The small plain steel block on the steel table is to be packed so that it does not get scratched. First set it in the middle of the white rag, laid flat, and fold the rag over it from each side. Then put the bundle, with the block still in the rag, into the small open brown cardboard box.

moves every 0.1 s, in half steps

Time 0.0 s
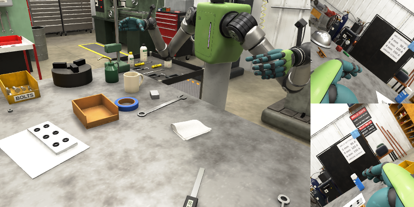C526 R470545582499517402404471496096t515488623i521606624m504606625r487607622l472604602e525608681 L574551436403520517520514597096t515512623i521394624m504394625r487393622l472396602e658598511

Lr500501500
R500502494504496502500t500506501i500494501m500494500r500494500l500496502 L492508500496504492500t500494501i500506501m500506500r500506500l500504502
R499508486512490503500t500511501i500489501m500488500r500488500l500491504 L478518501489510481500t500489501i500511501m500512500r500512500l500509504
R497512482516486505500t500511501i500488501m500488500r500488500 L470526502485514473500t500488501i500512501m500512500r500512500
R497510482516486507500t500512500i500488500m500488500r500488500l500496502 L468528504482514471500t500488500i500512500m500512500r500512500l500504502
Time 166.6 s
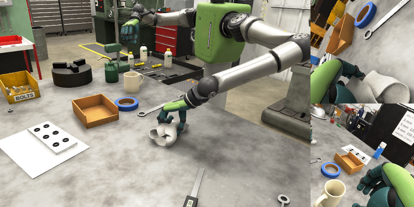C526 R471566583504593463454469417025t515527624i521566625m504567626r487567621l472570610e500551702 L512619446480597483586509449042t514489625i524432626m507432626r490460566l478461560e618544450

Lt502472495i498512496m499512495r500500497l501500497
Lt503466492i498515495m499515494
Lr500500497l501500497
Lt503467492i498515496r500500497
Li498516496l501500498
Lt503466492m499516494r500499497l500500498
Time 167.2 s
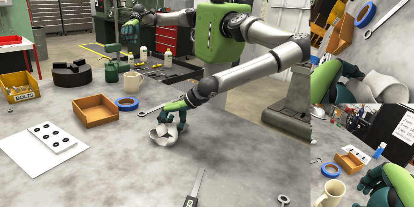C526 R471566583504593463454469417025t515527624i521566625m504567626r487567621l472570610e500551702 L512619446480597483586509449039t514486624i524432626m506432626r490460561l479461555e618544450

Li498517495l500500498
Lt504465492m500517494r500499497l500500498
Li498517495l500499498
Lr500499498
Lt504464491i497517495l500499499
L500484500r500499499l500499499
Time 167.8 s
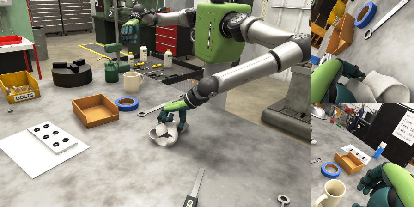C526 R471566583504593463454469417025t515527624i521566625m504567626r487567621l472570610e500551702 L512619446480597483586509449039t514487625i524433626m507433626r490458557l478459552e618544450

L500458500r500499499
L498436500m498517493r500499499l500499499
L496430502i498518495
L486436507498496500500
L471444512498488500500
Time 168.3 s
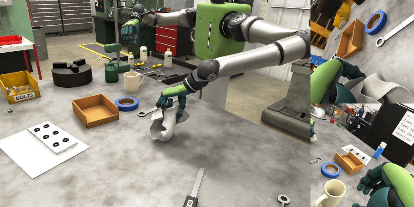C526 R471566583504593463454469417025t515527624i521566625m504567626r487567621l472570610e500551702 L510604446481596482587508452039t514487625i525433626m506433626r490457556l478458551e620541451

L453454522500480500500m499518493
L433460530500470500500
L422466536500466500500
L416468536500464500500e421528492
L418470536500464500500e414524494
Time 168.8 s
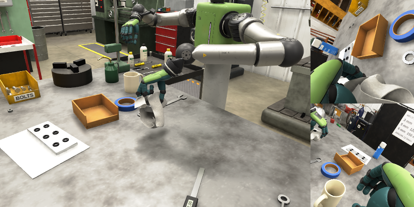C526 R471566583504593463454469417025t515527624i521566625m504567626r487567621l472570610e500551702 L491595455487597478597508478038t514487625i525434626m506433626r490457556l478458551e606547448

L418470536498464500500
L418476536498464500500
L416482536498466500500
L416492538500468500500
L414500541500468500500t503463491
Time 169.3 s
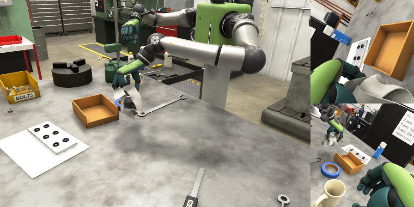C526 R471566583504593463454469417025t515527624i521566625m504567626r487567621l472570610e500551702 L468591464494597475599508510038t514487625i525434626m506433626r490457556l478458551e579554451

L414506541498468500500
L412506541498468500500
L412506539498470500500e393506556
L414506537498470500500e397500563
L412504539498470500500e398498573
